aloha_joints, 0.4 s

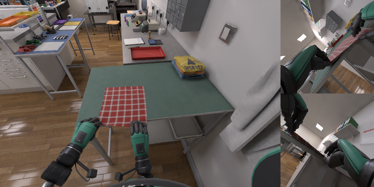R joints -8 20 -58 94 -116 -66 119, 361 -18 905, 94 3 -35, 35 2 94, 14, tips 15 34 124, 21 63 126, 4 62 125, -13 61 122, -28 63 109. L joints -34 29 -10 123 -8 1 14, 382 147 925, 71 -19 -68, -58 41 -71, 0, tips 13 -44 125, 17 -53 126, 4 -50 125, -13 -47 122, -28 -49 109. Torso joints 365. Base. Head -8 45. Camera 91 -11 1423, 68 -10 -72, -14 -99 0
[-0.590, 0.499, -0.169, 2.154, -0.141, 0.016, 0.250, 0.00, 0.013, -0.044, 0.125, 0.017, -0.053, 0.126, 0.004, -0.050, 0.125, -0.013, -0.047, 0.122, -0.028, -0.049, 0.109, -0.138, 0.356, -1.007, 1.635, -2.023, -1.153, 2.082, 0.14, 0.015, 0.034, 0.124, 0.021, 0.063, 0.126, 0.004, 0.062, 0.125, -0.013, 0.061, 0.122, -0.028, 0.063, 0.109, 0.365, 0.000, 0.000, 0.000, -0.140, 0.785]

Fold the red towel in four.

[-0.592, 0.499, -0.169, 2.157, -0.141, 0.014, 0.250, 0.00, 0.019, -0.074, 0.111, 0.020, -0.035, 0.118, 0.005, -0.042, 0.121, -0.013, -0.047, 0.122, -0.028, -0.049, 0.109, -0.123, 0.413, -1.027, 1.653, -1.988, -1.181, 2.099, 0.36, 0.015, 0.022, 0.124, 0.021, 0.071, 0.125, 0.004, 0.072, 0.125, -0.013, 0.072, 0.121, -0.027, 0.074, 0.109, 0.364, 0.000, 0.000, 0.000, -0.140, 0.785]
